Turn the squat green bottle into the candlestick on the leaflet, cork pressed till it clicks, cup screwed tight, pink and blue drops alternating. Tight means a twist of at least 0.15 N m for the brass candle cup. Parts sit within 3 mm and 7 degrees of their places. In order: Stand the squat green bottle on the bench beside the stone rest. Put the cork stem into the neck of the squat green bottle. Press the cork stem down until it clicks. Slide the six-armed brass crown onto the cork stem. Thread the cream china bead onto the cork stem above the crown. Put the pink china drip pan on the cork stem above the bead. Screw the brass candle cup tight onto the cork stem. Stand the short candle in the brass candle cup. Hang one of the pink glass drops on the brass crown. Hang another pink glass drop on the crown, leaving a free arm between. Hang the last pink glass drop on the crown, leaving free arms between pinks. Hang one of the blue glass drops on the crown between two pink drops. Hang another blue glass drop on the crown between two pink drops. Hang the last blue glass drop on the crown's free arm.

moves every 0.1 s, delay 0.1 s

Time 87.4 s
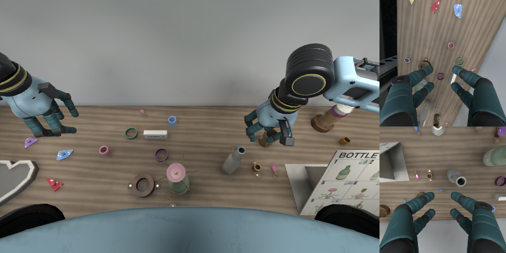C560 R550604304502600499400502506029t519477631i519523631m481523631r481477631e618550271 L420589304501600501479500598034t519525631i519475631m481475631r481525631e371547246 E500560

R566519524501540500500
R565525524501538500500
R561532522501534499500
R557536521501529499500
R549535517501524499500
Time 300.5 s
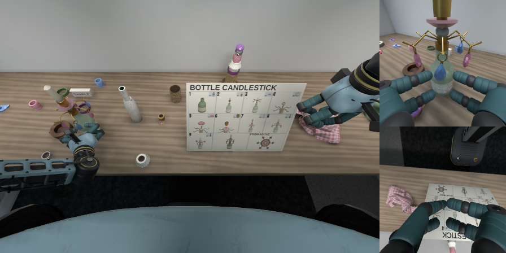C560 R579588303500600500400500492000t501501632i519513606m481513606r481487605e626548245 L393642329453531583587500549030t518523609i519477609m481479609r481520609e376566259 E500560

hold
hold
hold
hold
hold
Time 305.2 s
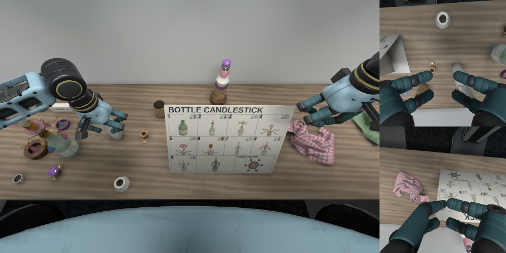C560 R579588304500600500400500492000t501501632i519513606m481513606r481487605e626548245 L433618316500600503400500507030t518523609i519477609m481477609r481523609e376561263 E500560

B551464500
B547466500
B542469500
B536474500
B528480500
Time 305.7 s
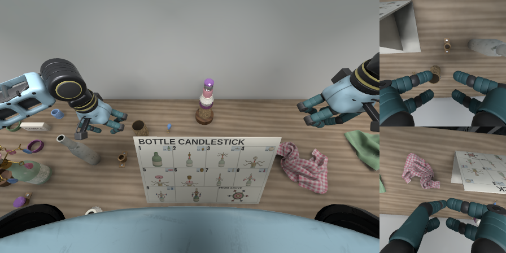C561 R579588303500600500400500492000t501501632i519513606m481513606r481487605e626547244 L433618316500600503400500507030t518523609i519477609m481477609r481523609e376560262 E500560

B519487500
B510493500
hold
hold
hold
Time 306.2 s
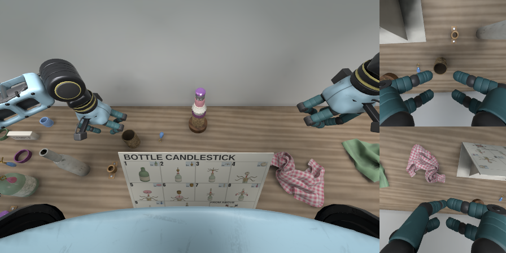C561 R578588303500600500400500491000t501501632i519513606m481513606r481487605e626547243 L433618315500600503400500507030t518523609i519477609m481477609r481523609e376560261 E500560

hold
hold
hold
hold
hold
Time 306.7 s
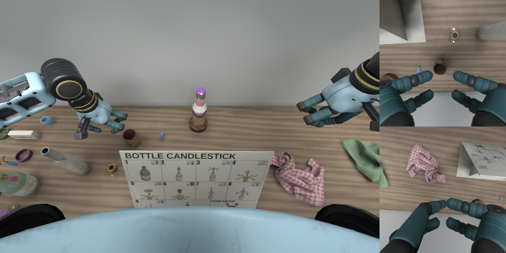C561 R579588303500600500400500492000t501501632i519513606m481513606r481487605e626548245 L433618316500600503400500507030t518523609i519477609m481477609r481523609e376560263 E500560

L509510505
L519522513
L531535522
L538543527
L543548530
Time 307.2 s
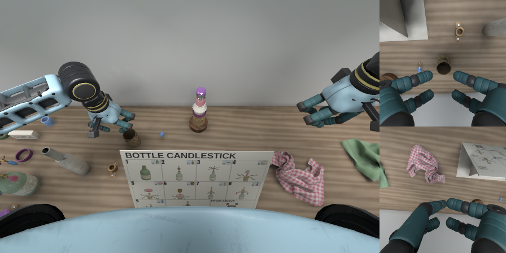C560 R579588303500600500400500492000t501501632i519513606m481513606r481487605e626548245 L439624320500600502400500507030t518523609i519477609m481477609r481523609e381566270 E500560

L546551530
L546552530
L546552530
L541549528
L535545523
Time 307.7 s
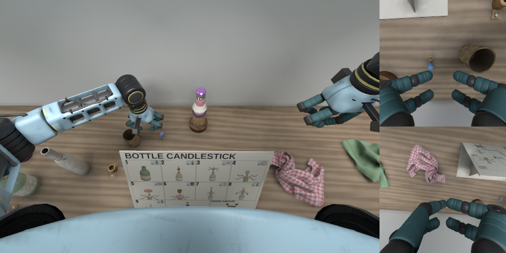C560 R579588303500600500400500492000t501501632i519513606m481513606r481487605e626548245 L459647334500600502400500507030t518523609i519477609m481477609r481523609e400580285 E500560

L522536515
L511527507
L503516501
hold
hold
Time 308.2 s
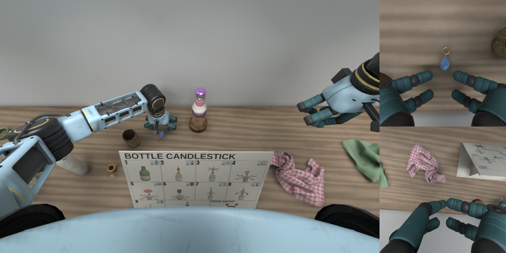C560 R579588303500600500400500492000t501501632i519513606m481513606r481487605e626547244 L468663341500600502400500507030t518523609i519477609m481477609r481523609e414587289 E500560

hold
hold
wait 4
L498500500
hold
hold
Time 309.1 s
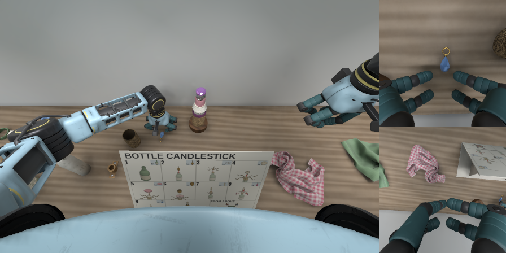C560 R579588303500600500400500492000t501501632i519513606m481513606r481487605e626548244 L468663341500600503400500507030t518523609i519477609m481477609r481523609e414587289 E500560

hold
L498507499500502500500
L497515499500504500500
L497520499500504500500
L497519499500503500500
L499516499
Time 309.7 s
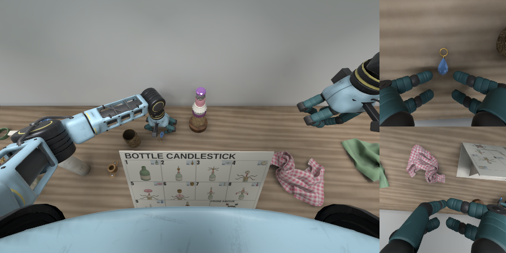C560 R579588303500600500400500492000t501501632i519513606m481513606r481487605e626548245 L467667341500600503400500510030t518523609i519477609m481477609r481523609e415589289 E500560

L499513498501501500500e504501501
hold
L499503499
Lt500495500i500504500m500505500r500495500
hold
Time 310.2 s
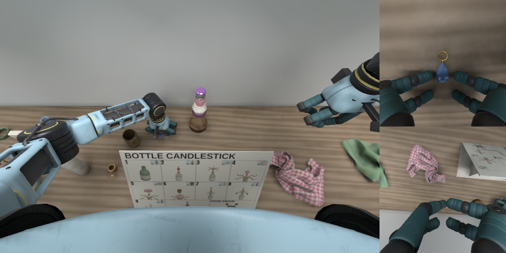C560 R579588303500600500400500492000t501501632i519513606m481513606r481487605e626548245 L467672341500600503401500512030t518523609i519477608m481477609r481523609e416589289 E500560

Li500504501r500495500
Lt500496501i500504501m500505500r500495500
Lt500496501i500504501m500505500r500495500
Lt500496501i500504501m500505500r500495500
Lt500496501i500504501m500505500r500495500
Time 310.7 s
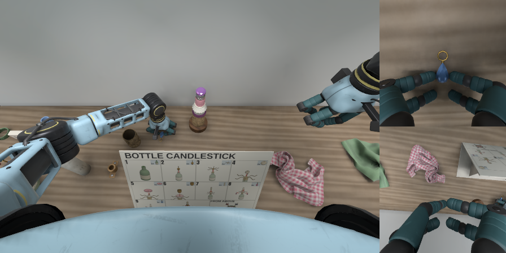C560 R579588303500600500400500492000t501501632i519513606m481513606r481487605e626548245 L467672341500600503401500512019t518517608i519482608m481483609r481517609e416589289 E500560

Lt500501501i500499501m500505500r500495500
L499502499m500505500r500495500
Lm500505500r500495500
Lm500505500r500495500
Lm500505500r500495500
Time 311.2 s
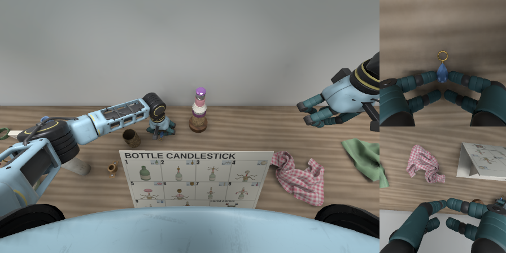C560 R579588303500600500400500492000t501501632i519513606m481513606r481487605e626548245 L467672341500600503401500512016t518515608i519483608m481490609r481510609e416589289 E500560

Lt500499500i500501500m500500499r500499499
Lt500498500i500503499m500502498r500498498
L499500499t500498499m500502497r500498497
L499497499i500504499m500503498
L499493499t500498499
L499489499
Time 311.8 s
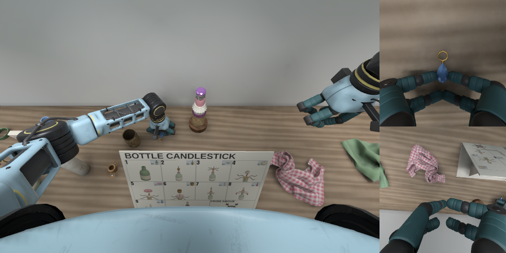C560 R579588303500600500400500492000t501501632i519513606m481513606r481487605e626548245 L467672341500600503401500512015t518515608i519484608m481493608r481506608e416589289 E500560

L499485499
L499481499
L500480499t500498500i500502499m500501500r500499500
L499484499t500499500
L499490499
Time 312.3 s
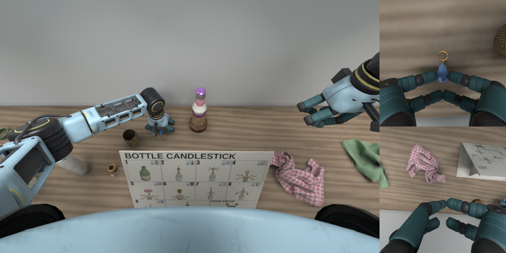C560 R579588303500600500400500492000t501501632i519513606m481513606r481487605e626548244 L467665341500600504401500512015t518515608i519484609m481494608r481507608e413587289 E500560

hold
hold
hold
L495494497496495498500
L490486494493490496500
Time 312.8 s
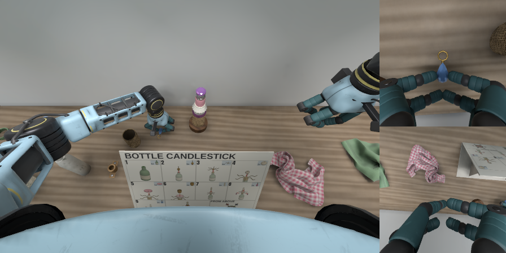C560 R579588303500600500400500492000t501501632i519513606m481513606r481487605e626548244 L467663341500600503401500512015t518515609i519484609m481493609r481507609e412586289 E500560

L483478490489483493500
L478473487486478492500
L475470485484475491500
L475469485483474490500t500498499i500503499m500502499r500498499
L476470486484474489500i500503498m500502498r500498498
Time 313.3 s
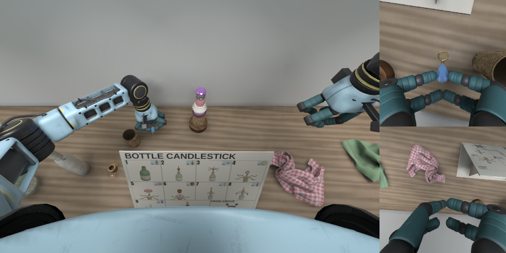C560 R579588303500600500400500492000t501501632i519513606m481513606r481487605e626548244 L459652336513598486402510481015t518515609i519484609m481493609r481507609e405584286 E500560

L477471486484473489500t500497499i500504498m500503498r500497498
L477473486485473489500
L478474486485473489500
L479475487486473488500t500497498i500505497r500497498
L479475487486473488500
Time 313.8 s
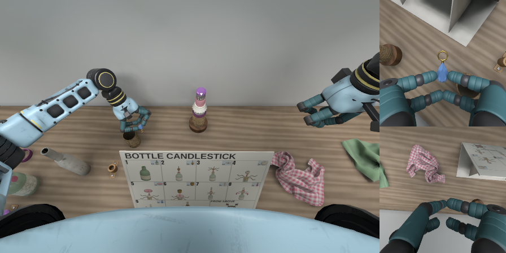C560 R579588303500600500400500492000t501501632i519513606m481513606r481487605e626547244 L450640330538589475422516440014t518514609i519484609m481494608r481506608e393580278 E500560

L479475487486473487500
L480476486487473486500e476485472
L480477487487473486500
L481477487487474486500
L481477487488474485500
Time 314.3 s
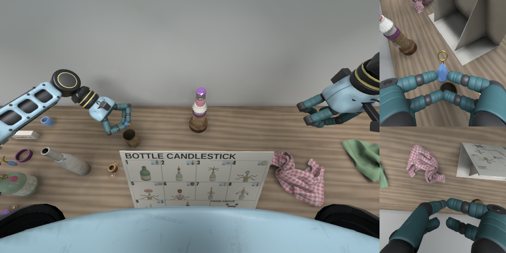C560 R579588303500600500400500492000t501501632i519513606m481513606r481487605e626548245 L442630325562576479453514413014t518514609i519484609m481494608r481506608e382575266 E500560

L482478487488474484500
L483480488489476485500
L486483489491480487500
L490488492494485491500
L494493495496491494500
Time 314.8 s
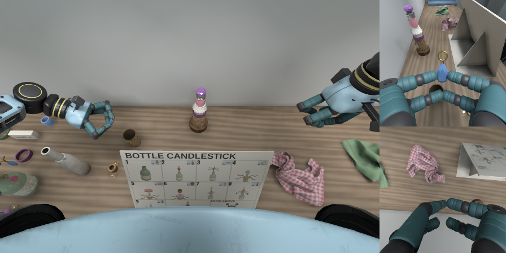C560 R579588303500600500400500492000t501501632i519513606m481513606r481487605e626548245 L435620321582557495492503400014t518514609i519484609m481494608r481506608e374564252 E500560

hold
hold
hold
L500499498
hold
hold
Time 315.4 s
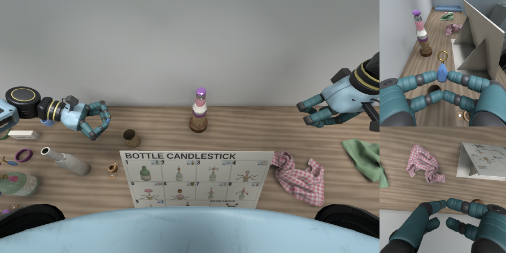C560 R579588303500600500400500492000t501501632i519513606m481513606r481487605e626548245 L434618320585553500500500400014t518514609i519484609m481494608r481506608e373561250 E500560

B501505500
B502513500
B503523500
B504532500
B505541500
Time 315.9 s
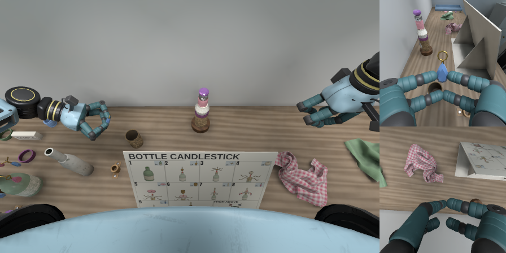C560 R578588303499600500400499492000t501501632i519513606m481513606r481487605e624548245 L433617320585553500500500400014t518514609i519484609m481494608r481506608e371561250 E500560

B506548500
L499500499 B507554500
B508558500
B508561500
B508563500
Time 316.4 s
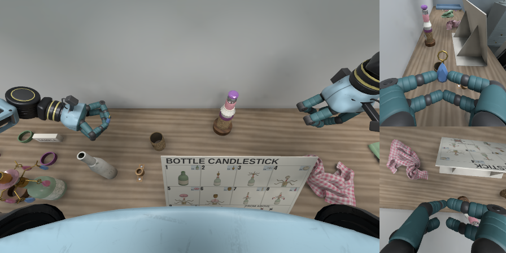C560 R579588303500600500400500492000t501501632i519513606m481513606r481487605e626548245 L433618320585553500500500400014t518514609i519484609m481494608r481506608e373561250 E500560

B509564500
B509562500
B508559500
B507556500
B507551499
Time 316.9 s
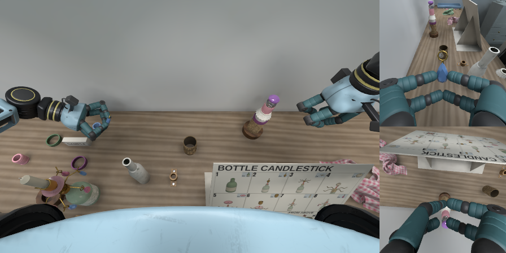C560 R579588303500600500400500492000t501501632i519513606m481513606r481487605e627548245 L434618319585553500500500400014t518514609i519484609m481494608r481506608e374561249 E500560

L502499498500499500500 B506544499
B505536500
B503527501
B502518500
B501509500
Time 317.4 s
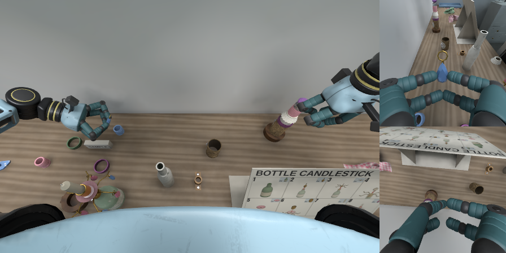C560 R579588303500600500400500492000t501501632i519513606m481513606r481487605e628547244 L434618319585552500500500400014t518514609i519484609m481494608r481506608e374561249 E500560

hold
hold
hold
hold
hold
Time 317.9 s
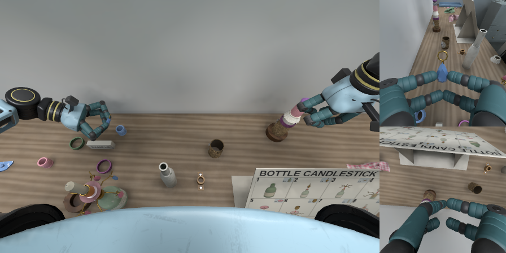C560 R579588303500600500400500492000t501501632i519513606m481513606r481487605e626548245 L433618319585553500500500400014t518514609i519484609m481494608r481506608e372561249 E500560

L495502492500501501500
L491504484500502503500
L484507473500504505500
L478509465500505506500
L474511458499505506500
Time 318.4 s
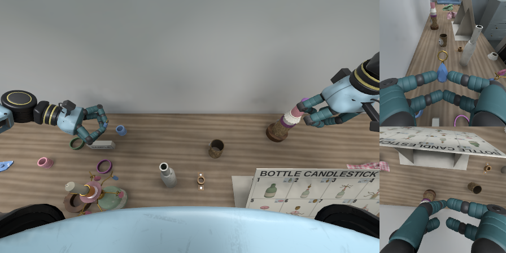C560 R579588303500600500400500492000t501501632i519513606m481513606r481487605e626548245 L431619315583555499498500400014t518514609i519484609m481494608r481506608e372557247 E500560

L472512455499504506500
L471513453499503504500
L471513453499502503500
L470513453499501501500
L470514453499499499500
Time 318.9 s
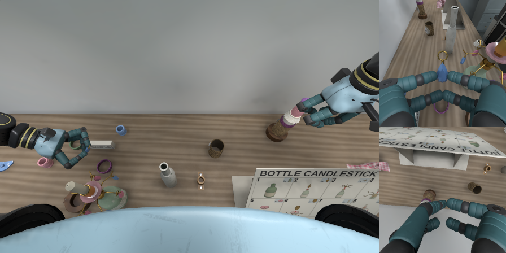C560 R579588303500600500400500492000t501501632i519513606m481513606r481487605e626548245 L418625296579561494493499400014t518514609i519484609m481494608r481506608e372541241 E500560

L470514452500498496500
L471514453500497494500
L475515455501496493500e499507486
L482516460501496493500e498516482
L495514472e498517485
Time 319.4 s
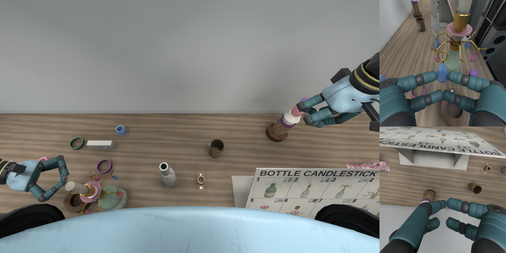C560 R579588303500600500400500492000t501501632i519513606m481513606r481487605e626548245 L405632275583556497497499400014t518514609i519484609m481494608r481506608e372536237 E500560

L507512485500499498500
L509507495
hold
hold
Lt500498499
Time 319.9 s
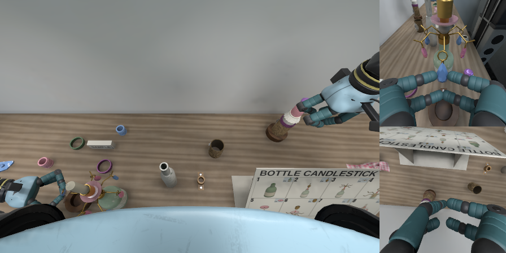C560 R579588304500600500400500492000t501501632i519513606m481513606r481487605e626548245 L405636268585553500500500400014t518514609i519484609m481494608r481506608e372541233 E500560

hold
hold
hold
Lr500498499
L501499499t500499500i500503498m500501499r500499499
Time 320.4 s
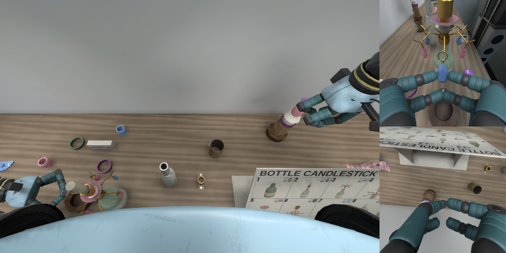C560 R579588304500600500400500492000t501501632i519513606m481513606r481487605e626548245 L405636268585553500500500400014t518514609i519484609m481494608r481506608e372540233 E500560

L502500499
hold
hold
hold
L506501496499499501500
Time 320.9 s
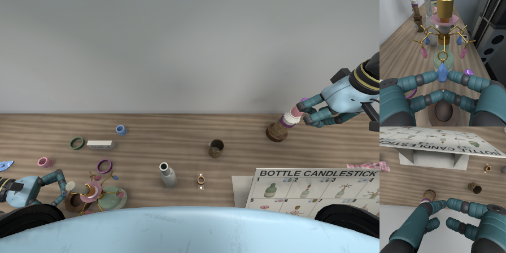C560 R579588304500600500400500492000t501501632i519513606m481513606r481487605e626548245 L405637268585553500500500400014t518515610i519484608m481493608r481507608e372540233 E500560

L510503494499498501500
L514506494
L515508497500499501500
L513509499
L510509499
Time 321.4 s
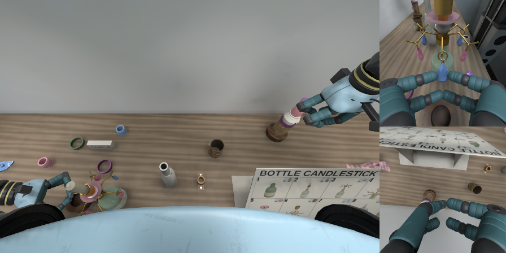C560 R579588304500600500400500492000t501501632i519513606m481513606r481487605e626548245 L409639267584554501502499400014t518515610i519484608m481493608r481507608e372540233 E500560

L506506499
Li500502499
Lt500499500i500501500m500501500r500499500
Lt500501500i500499500m500499500r500501500
Lt500504500i500497500m500496500r500504500
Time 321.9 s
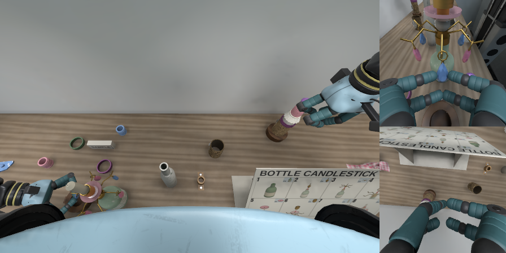C560 R579588304500600500400500492000t501501632i519513606m481513606r481487605e626548245 L412641267584554501502499400015t518515610i519484609m481493608r481507608e372542234 E500560

Lt500506500i500495500m500494500r500506500
Lt500509499i500491500m500486500r500514500
Lt500504499i500495500
Li500498500
Li500501500
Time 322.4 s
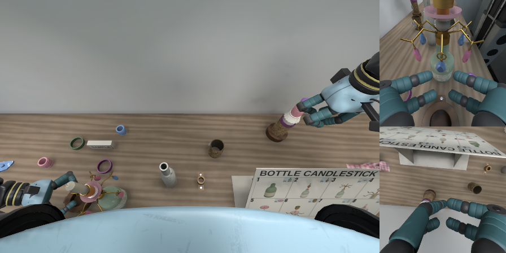C560 R579588304500600500400500492000t501501632i519513606m481513606r481487605e626548245 L412641267584554501502499400030t518523609i519477609m481481609r481519609e372542234 E500560

hold
hold
hold
L499499499
L492497499
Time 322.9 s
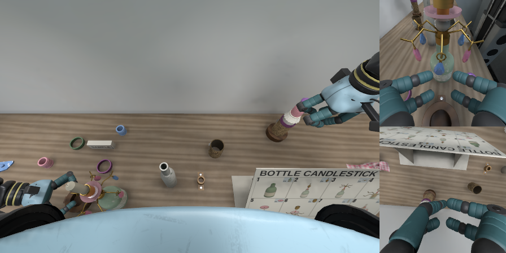C560 R579588304500600500400500492000t501501632i519513606m481513606r481487605e626548245 L412641267584554501502499400029t518522609i519478609m481478609r481522609e372542234 E500560

L484493500499500500500
L478485503494500499500
L478478508487500498500
L488470517477500498500
L501466525467500500500
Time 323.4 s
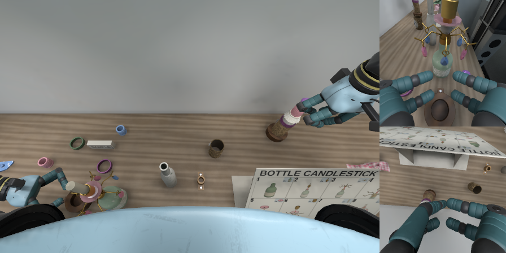C560 R579588304500600500400500492000t501501632i519513606m481513606r481487605e626548245 L404635269585553496502489401029t518522609i519478609m481478609r481522609e372541234 E500560

L510463529462499506500
L514462530462499513500
L515462529466497520500
L515463527470495525500
L514464525476491530500
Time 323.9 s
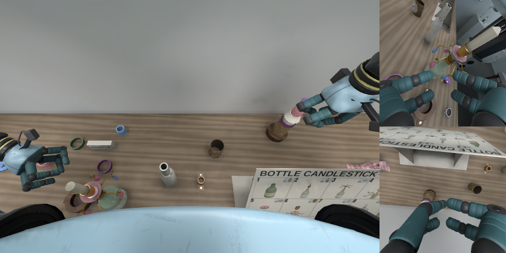C560 R579588303500600500400500492000t501501632i519513606m481513606r481487605e626548245 L409619281576557468512440421028t518522609i519478609m481478609r481522609e372541237 E500560

L513466523480488533500
L512467522486484534500
L512469521490480534500
L512471520495477534500e500501502
L511473518499475532500e500503503
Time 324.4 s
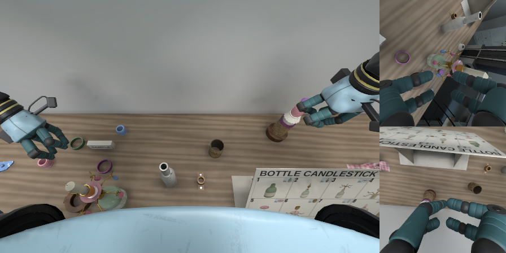C560 R579588303500600500400500492000t501501632i519513606m481513606r481487605e626548245 L413604291547580464559441446028t518522609i519478609m481478609r481522609e372540239 E500560

L510474517503473530500e499504501
L510474516506471528500
L510476515509469526500
L510478514512469523500
L508481512512472519500
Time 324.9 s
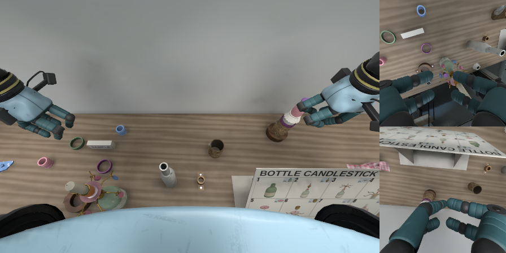C560 R579588303500600500400500492000t501501632i519513606m481513606r481487605e626548245 L417594299520596482594476474028t518522609i519478609m481478609r481522609e371542240 E500560

L507484509510477515500
L504489506507485510500
L502494503504491506500
L501498501
hold
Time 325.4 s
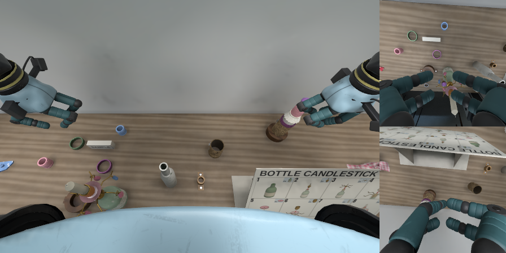C560 R579588303500600500400500492000t501501632i519513606m481513606r481487605e626548245 L419588304500600500600500504028t518522609i519478609m481478609r481522609e371547245 E500560

hold
hold
Rt501496502i500501503m500502503r500498503
Rt505480506i500511515m500512515r500488515
Rt510459506i500531525m500532525r500468525
Rt514446500i500544523m500544523r500456523
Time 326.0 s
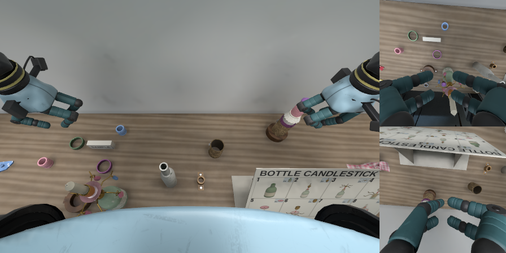C560 R579588303500600500400500492003t502495634i519515610m481515609r481485609e626548245 L419588304500600500600500505028t518522609i519478609m481478609r481522609e371547246 E500560

Rt511454494i500540513m500539513r500461513
Rt506469492i500529502m500528503r500472503
Rt504485495m500515499r500485499
hold
hold
